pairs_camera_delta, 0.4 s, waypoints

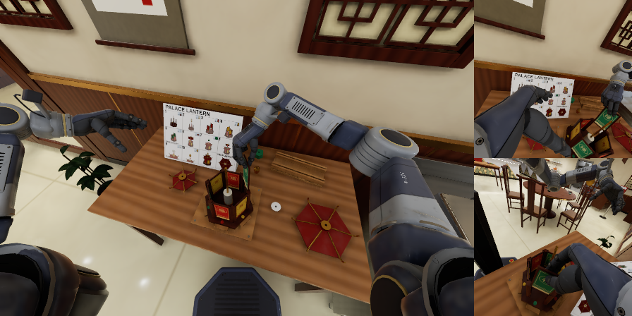R 32 19 577, 6 88 47, -97 17 -19, 0, tips 15 37 125, 24 53 126, 7 53 125, -10 43 56, -22 41 51. L -319 -71 512, 78 48 40, -15 76 -63, 96, tips 15 12 123, 21 -106 124, 4 -106 125, -13 -107 122, -28 -104 102. Base. Camera 739, 0 -64 -77

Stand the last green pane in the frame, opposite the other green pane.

R: position x=+2 y=+46 z=+41 rotation rx=+4.5 ry=-1.0 rz=+0.1 grip=-1 thumb thumb_x=+1 thumb_y=+14 thumb_z=-5 index index_x=-2 index_y=-6 index_z=-2 middle middle_x=-1 middle_y=-6 middle_z=-3 ring ring_x=+0 ring_y=+0 ring_z=+0 little little_x=+0 little_y=+0 little_z=+0 | L: position x=+0 y=+0 z=+0 rotation rx=+0.1 ry=+0.0 rz=+0.0 | base forward=+0 left=+0 turn_left=+0.0
